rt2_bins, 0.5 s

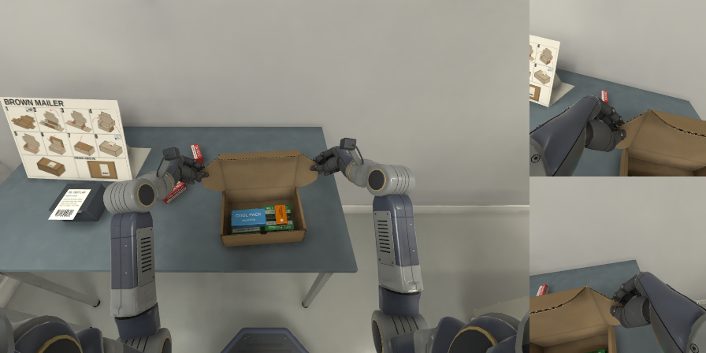R 560 -146 199, 25 66 -71, 94 -35 1, 0, tips 16 42 123, 22 54 125, 4 53 125, -13 50 120, -28 51 109. L 535 176 198, 35 -61 -71, -87 -50 -1, 0, tips 17 -41 124, 23 -53 125, 4 -52 125, -12 -47 120, -28 -49 109. Base. Head 0 50. Camera 110 0 691, 64 0 -77, 0 -100 0

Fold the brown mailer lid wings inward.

0 113 156 128 127 128 30 255 128 128 128 128 127 128 128 128 128 128 128 128 128 128 128 117 97 128 129 128 225 255 127 128 127 128 128 128 128 127 128 128 128 128 128 128 128 128 128 128 128 128
